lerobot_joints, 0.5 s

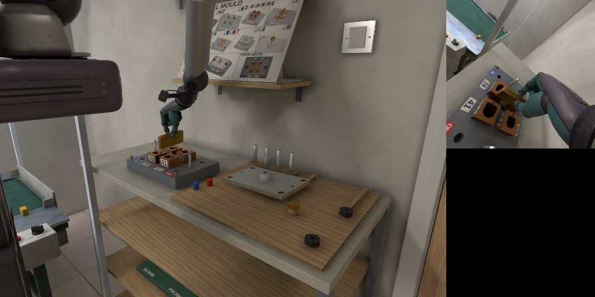R joints -3 66 28 99 -118 -21 32, 427 320 141, 7 14 -99, -19 97 13, 0, tips 15 39 124, 15 62 125, 7 45 62, -10 42 56, -22 42 51. Torso joints 874. Base. Camera -9 -557 380, 58 76 -29, 80 -60 -1
{"j1.pos": -2.9, "j2.pos": 65.5, "j3.pos": 27.8, "j4.pos": 99.0, "j5.pos": -118.0, "j6.pos": -21.5, "j7.pos": 31.7, "grip.pos": 0, "thumb_x.pos": 15.5, "thumb_y.pos": 38.6, "thumb_z.pos": 123.5, "index_x.pos": 15.4, "index_y.pos": 61.8, "index_z.pos": 124.9, "middle_x.pos": 6.7, "middle_y.pos": 44.8, "middle_z.pos": 62.4, "ring_x.pos": -10.3, "ring_y.pos": 42.2, "ring_z.pos": 55.7, "little_x.pos": -22.0, "little_y.pos": 41.7, "little_z.pos": 50.5, "t1.pos": 874.3, "forward.pos": 0.0, "left.pos": 0.0, "turn_left.pos": 0.0}

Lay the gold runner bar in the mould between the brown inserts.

{"j1.pos": -2.2, "j2.pos": 68.4, "j3.pos": 28.8, "j4.pos": 97.9, "j5.pos": -118.1, "j6.pos": -20.4, "j7.pos": 29.8, "grip.pos": 0, "thumb_x.pos": 17.5, "thumb_y.pos": 57.4, "thumb_z.pos": 115.8, "index_x.pos": 18.5, "index_y.pos": 43.6, "index_z.pos": 117.8, "middle_x.pos": 6.6, "middle_y.pos": 44.4, "middle_z.pos": 62.7, "ring_x.pos": -10.5, "ring_y.pos": 42.4, "ring_z.pos": 55.6, "little_x.pos": -21.2, "little_y.pos": 40.9, "little_z.pos": 50.9, "t1.pos": 874.2, "forward.pos": -0.1, "left.pos": -0.2, "turn_left.pos": 0.0}
